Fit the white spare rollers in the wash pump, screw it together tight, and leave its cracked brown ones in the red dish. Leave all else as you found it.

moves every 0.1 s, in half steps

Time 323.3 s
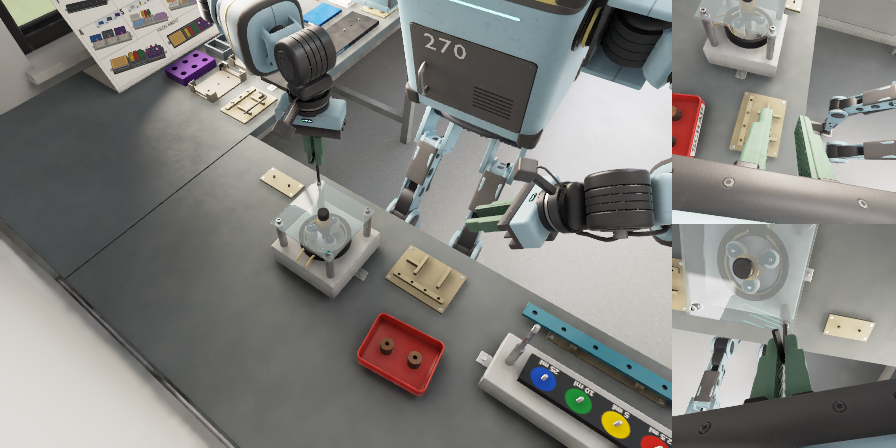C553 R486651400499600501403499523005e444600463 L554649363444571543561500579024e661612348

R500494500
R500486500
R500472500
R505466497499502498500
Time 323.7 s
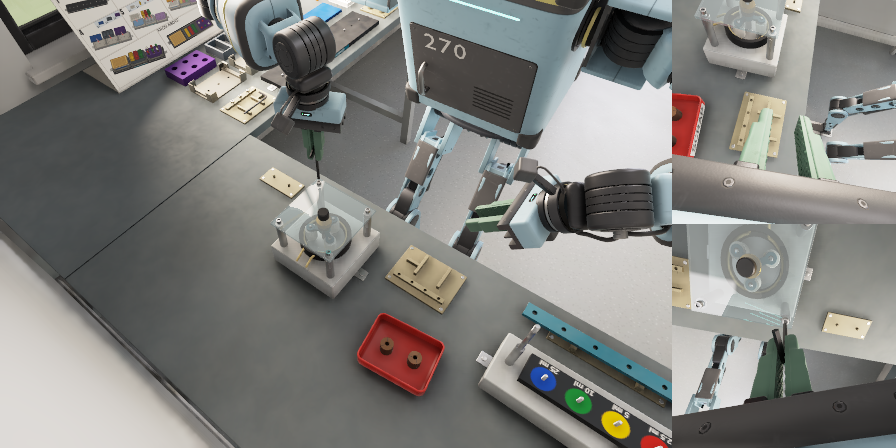C553 R486646400500600501403499523005e444599463 L554649363444571543561500579024e661612348

R536484483496510484500
R571508467492518468500 L496502505
R586520458486522462500 L467514527
R586520458484522461500 L440526548
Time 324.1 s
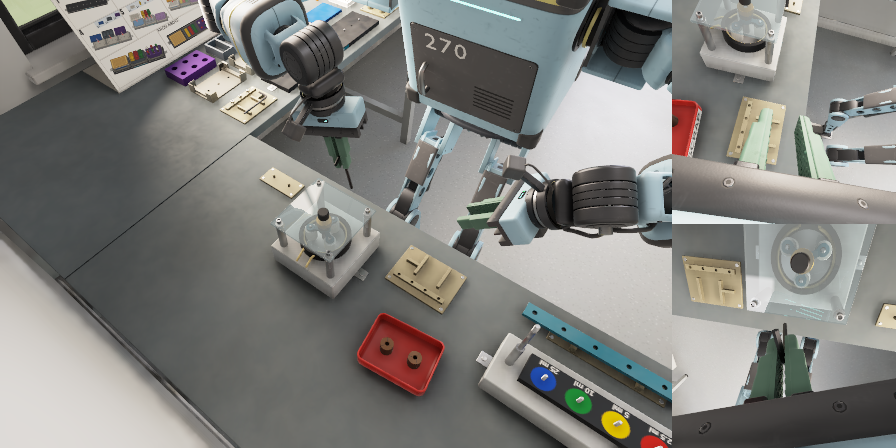C553 R501648393522597492409523535005e446603460 L549651366444571543561500579024e658614347

R585518459484522461500 L440528548
R584516457482524462500e508546493 L457524534
R585516456480524463500e511548494 L475522520
R585516454478522464500e513554495 L483522514
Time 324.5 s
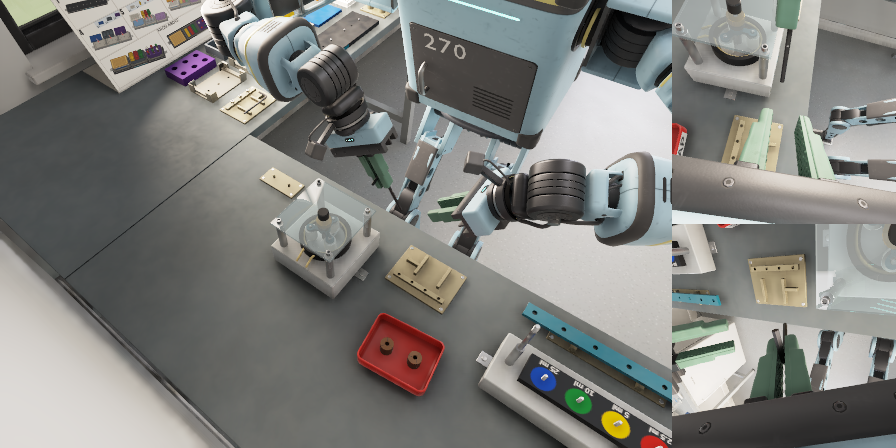C553 R520652383545585474427552544005e448613457 L540657373444571543561500579024e648619344

R583516455477522465500 L483520511
R576514459476520468500 L485520510
R546506475484514479500 L490512507
R516500491
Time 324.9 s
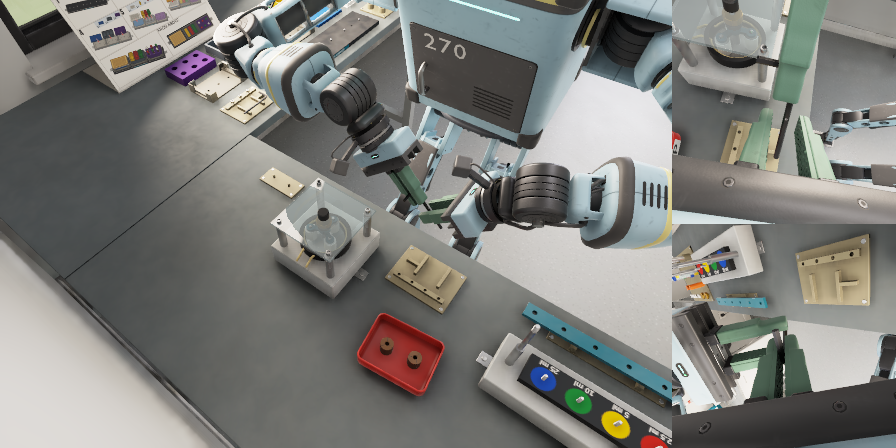C553 R532654376555571457444570544005e451625456 L538660375444571543561500579024e645621344

R502500499
hold
hold
hold
L500500500500500500476
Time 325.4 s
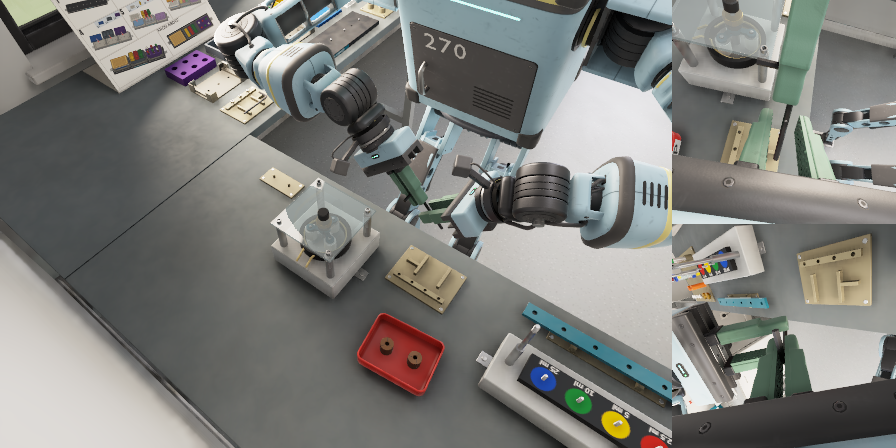C553 R533654376555571457444570544005e451625456 L538660375444571543561500579024e645621344

hold
hold
hold
hold
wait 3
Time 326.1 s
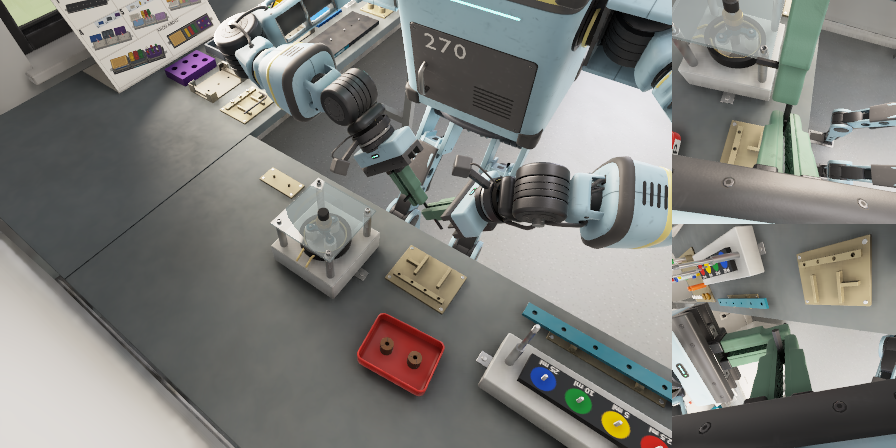C553 R532654376555571457444570544005e451625456 L538660375444571543561500579005e645621344

R500500500500500500515
hold
hold
hold
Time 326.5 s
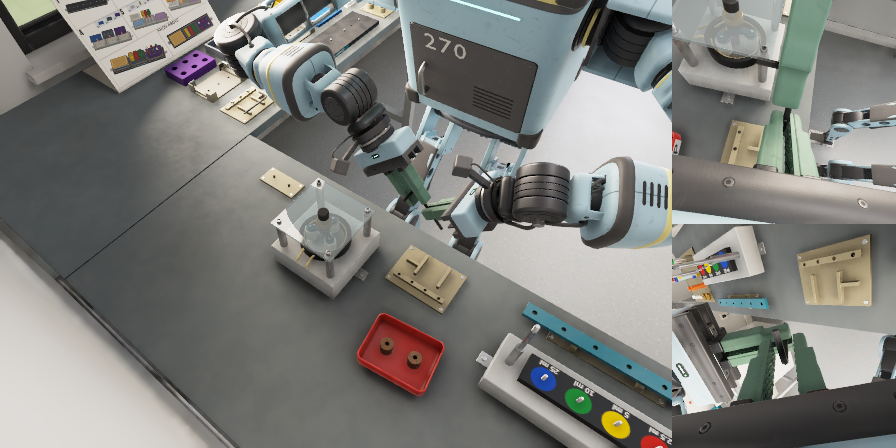C553 R532654376555571457444570544020e451625456 L538660375444571543561500579005e645621344

R492490507
R477472517
R467462527501500502531
R461464533502500504500
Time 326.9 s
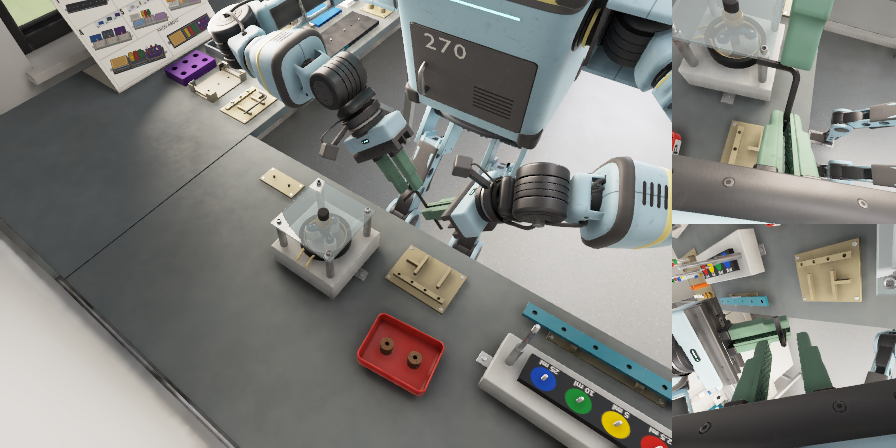C553 R527648381554572457443569544034e448622460 L537660375444571543561500579005e645621344

R452472542507500510500 L505514497493500490500
R443482551515498519500e475454534 L511536492482500475500
R438488558520498524500e477448533 L516552487472500465500
R434492563520500525500 L517556482470500462500
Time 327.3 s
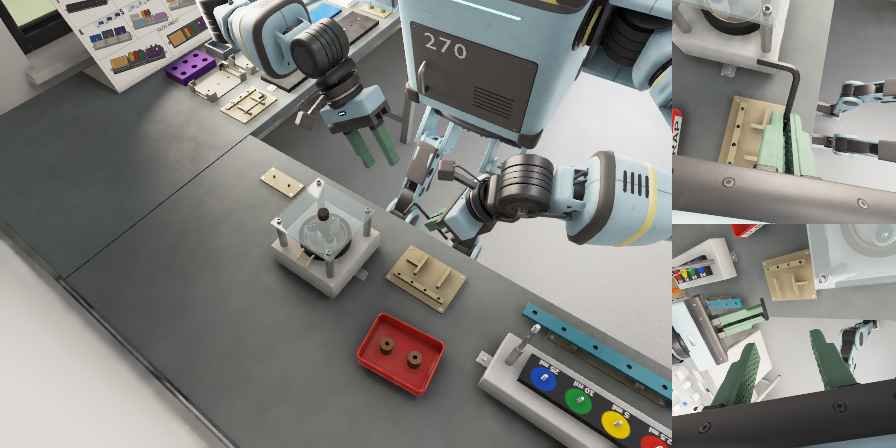C553 R514644392544583466434556551051e443613468 L540668373459586531561500579005e639620342

R433494566521500527500 L517554482469500460500e441488487
R434494563521500527500 L518552483469500460500
R434494563521500527500 L518550483468500462500
R433494566521500527500 L518548483468500462500
